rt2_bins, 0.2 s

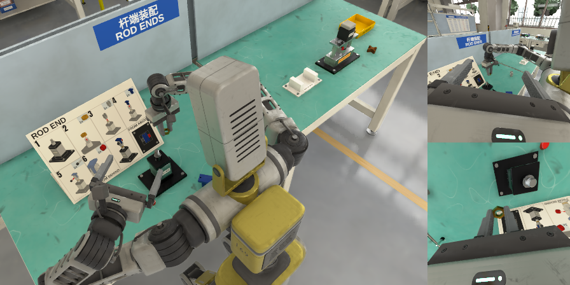R 459 -45 185, 1 0 -100, -2 100 0, 23. L 185 203 457, 60 -80 -7, -79 -58 -20, 110. Base. Camera -299 364 1100, 50 -41 -76, -66 -75 -2

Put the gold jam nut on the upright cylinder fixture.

0 113 156 137 129 129 125 212 128 128 128 128 128 128 0 128 128 128
